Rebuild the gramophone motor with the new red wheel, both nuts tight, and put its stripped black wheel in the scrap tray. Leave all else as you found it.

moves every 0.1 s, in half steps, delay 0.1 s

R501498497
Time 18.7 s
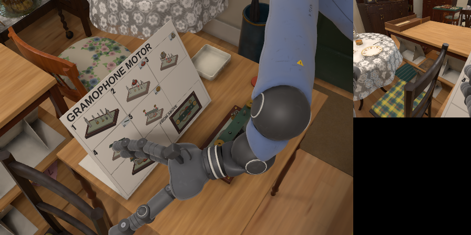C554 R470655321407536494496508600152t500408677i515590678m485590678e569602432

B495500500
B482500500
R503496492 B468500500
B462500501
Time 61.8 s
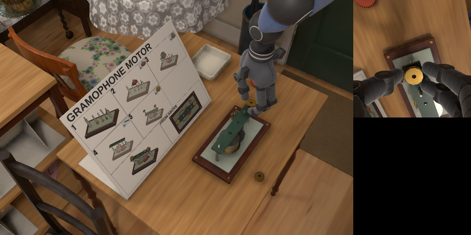C554 R548691401500600500550500413023t500477677i515522678m485523678e646573437

Rt500506500i500495500m500495500
Rt500501500i500499500m500495500
Rt500503499i500498499m500499500
Rt500507497i500495498m500497498
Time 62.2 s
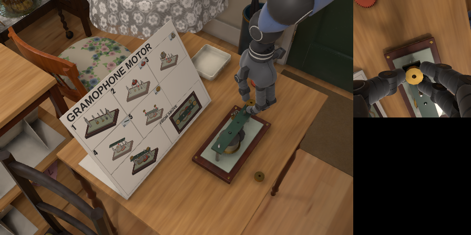C554 R548691401500600500550500413019t500479678i515521679m485519679e646573437

Rt500511496i500492497m500495497
Rt500512495i500491497m500493497
hold
R501494497t500511496
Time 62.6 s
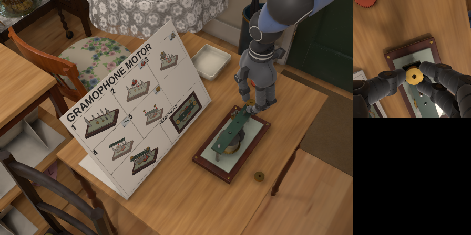C554 R548691401500600500550500413017t500480677i515520678m485518678e646573437

Ri500491497
R500494496
R500496496500494500500
R500496496500460500500
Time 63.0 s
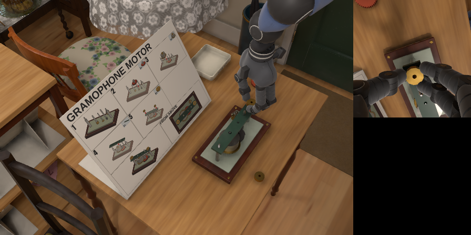C554 R548690401500600500550500414016t500481677i515520678m485518678e646573437

R500496496500426500500e499488494
R500490496500440500500
R500482496500476500500
R501470497500494500500
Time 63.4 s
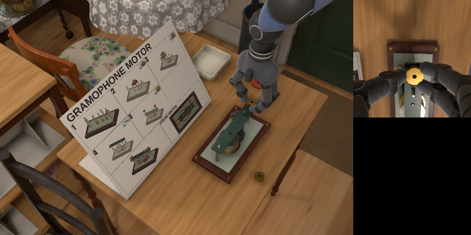C554 R548689401500600500580500440016t500481677i515520678m485518678e647570436

R501460497
R515458478502498499500
R535464455502496499500e528480490
R553476436500494500500e536484493
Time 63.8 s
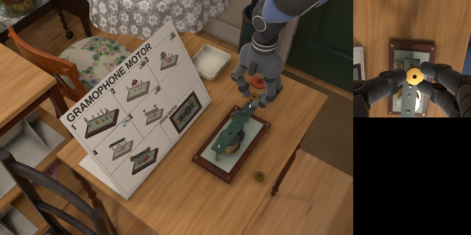C554 R550681398500600500581500442016t500481677i515521678m485518678e651566433

R564490427500492500500e534492498
R564510425499492498500e524500505
R559532429499492498500e508510509
R541560450499490498500e489526520
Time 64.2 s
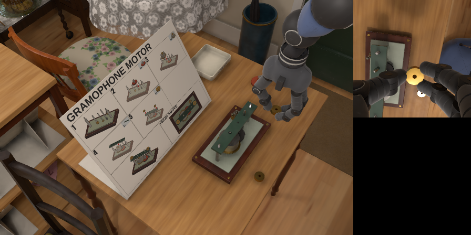C554 R564682382500600501584501446016t500481677i515521678m485518678e655564433

R520586476497492499500e471546528
R505598491497492499500e461556532
R500596496497492499500e459558531
R500580496500494500500e463552527
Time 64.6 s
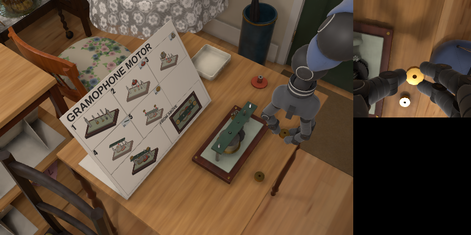C554 R568701377500600500588500452016t500481677i515521678m485518678e646574438

R502562495501496502500e474544520
R503542497e487532514
R501524497500498500500e494520511
R499510498
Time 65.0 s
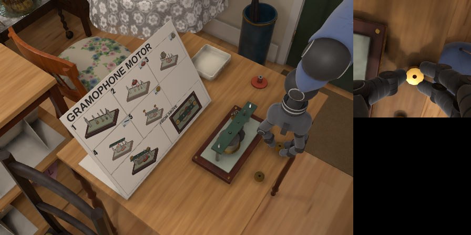C554 R568714377500600500589500454016t500481677i515521678m485518678e641581441

hold
R501498497
hold
Rt500509497
Rt500504499i500496499m500497499
Rt500499500i500501500m500501500
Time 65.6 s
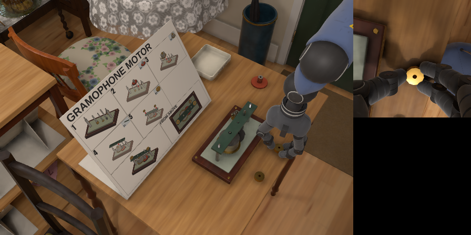C554 R568715377500600500589500455016t500481676i515521678m485518678e641581441

Rt500498500i500502500m500502500
Rt500497500i500503500m500503500
Rt500496500i500504500m500504500
Rt500489500i500509500m500510500
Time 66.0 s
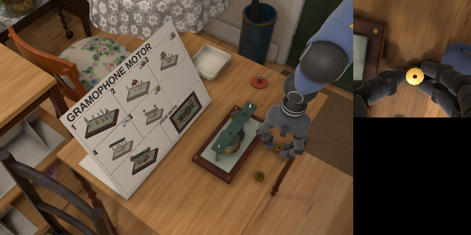C554 R568715377500600500589500455021t500479677i515523678m485521678e641581441

Rt500484500i500514499m500512500
Rt500484499i500513499m500509500
Rt500489499i500506499
Rt500498500i500499500m500501500
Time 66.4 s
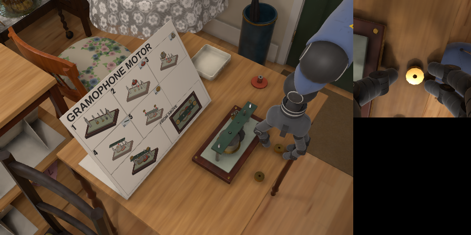C554 R568715377500600500589500455050t500462676i515536678m485533678e641581441

R501482497t500504500i500496500
R502462499t500505501i500497501
R502438499
R501422497502502499500e538456482
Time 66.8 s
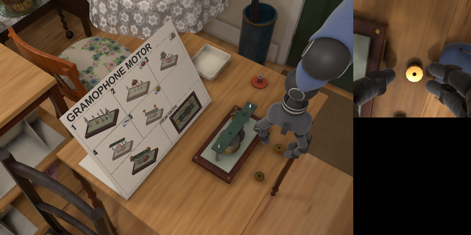C554 R568710377500600500589500455046t500464676i515534678m485533678e645577440

R498410496502506499500i500499500e542448476
R494404496500508500500e544454477
R475412502500510500500e525462478
R449426509499512498500e494470476
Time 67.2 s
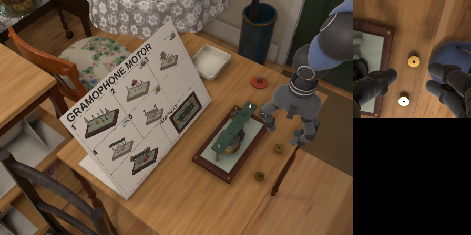C554 R567690377499600500587501451045t500465677i515533678m485533678e653566434

R425454513499510498500e461482480
R410484514500510500500e439496485
R410500514502510499500
R417504514503510501500
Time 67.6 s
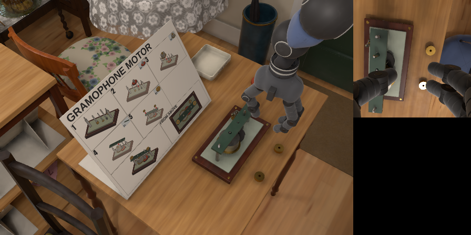C554 R550682381501600500583499444045t500465677i515533678m485533678e641563429

R433502511
R453502507501504502500
R473500503
hold
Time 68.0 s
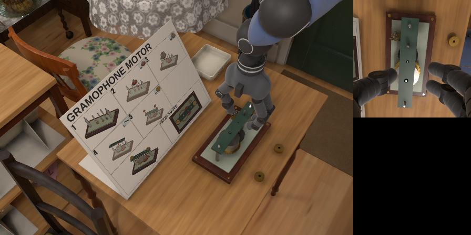C554 R537683384501600500580499440045t500465677i515533678m485533678e632565427

hold
R498518496
R498538496501500502500e489520511
R497546499
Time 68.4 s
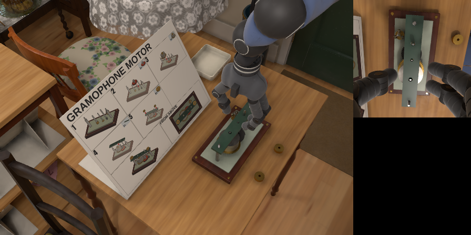C554 R536686384500600500580500440045t500465677i515533678m485533678e630567428

R498542496
R500534496
R501522497
R501510497
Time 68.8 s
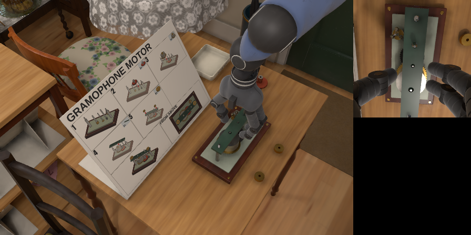C554 R536695384500600500580500440045t500465677i515533678m485533678e627571430

hold
R499498498
hold
Rt500504500i500495500m500496500
Rt500505500m500495500
